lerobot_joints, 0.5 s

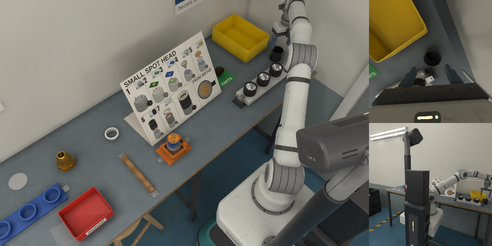R joints 50 52 50 0 79 -27, 515 -543 107, 0 0 -100, -40 -92 0, 72. Torso joints 397. Base. Camera -60 553 1120, 43 -37 -83, -65 -76 1
{"j1.pos": 50.1, "j2.pos": 51.6, "j3.pos": 49.6, "j4.pos": 0.3, "j5.pos": 78.6, "j6.pos": -26.8, "grip.pos": 66, "t1.pos": 397.0, "forward.pos": 0.0, "left.pos": 0.0, "turn_left.pos": 0.0}

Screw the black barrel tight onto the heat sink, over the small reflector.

{"j1.pos": 50.4, "j2.pos": 54.6, "j3.pos": 47.8, "j4.pos": 0.2, "j5.pos": 77.0, "j6.pos": -27.1, "grip.pos": 66, "t1.pos": 397.0, "forward.pos": -0.2, "left.pos": 0.0, "turn_left.pos": 0.0}
